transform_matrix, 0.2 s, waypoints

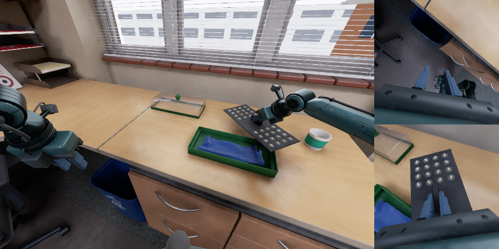R 640 -350 845, 64 16 -75, 29 -95 5, 14. L 380 292 887, 21 -1 -98, -1 -100 1, 35. Base. Head -3 36. Camera 117 -5 1203, 81 -4 -59, -5 -100 0
right matrix: 0.711 0.293 0.640 0.640 0.250 -0.955 0.160 -0.350 0.658 0.046 -0.752 0.845; gripper: 0.014
left matrix: 0.977 -0.005 0.215 0.380 -0.004 -1.000 -0.006 0.292 0.215 0.005 -0.977 0.887; gripper: 0.035
base: 0.000 0.000 0.000
head: -0.051 0.627

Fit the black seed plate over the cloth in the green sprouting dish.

right matrix: 0.647 0.474 0.596 0.618 0.390 -0.879 0.276 -0.320 0.655 0.054 -0.754 0.846; gripper: 0.000
